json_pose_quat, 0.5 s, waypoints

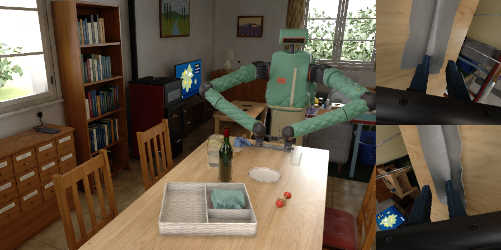R 552 -86 36, -73 -3 -68, 68 3 -73, 22. L 544 99 35, -73 -4 -68, -68 -3 73, 25. Base. Camera 2655 320 811, -87 -40 -30, -42 91 0
{"right": {"position": [0.552, -0.086, 0.036], "rotation": [0.275, -0.633, -0.664, 0.289], "gripper": 0.022}, "left": {"position": [0.544, 0.099, 0.035], "rotation": [0.289, 0.664, -0.633, -0.273], "gripper": 0.025}, "base": [0.000, 0.000, 0.000]}

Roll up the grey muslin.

{"right": {"position": [0.539, -0.088, 0.052], "rotation": [0.146, -0.674, -0.708, 0.153], "gripper": 0.030}, "left": {"position": [0.532, 0.098, 0.051], "rotation": [0.152, 0.708, -0.674, -0.146], "gripper": 0.030}}
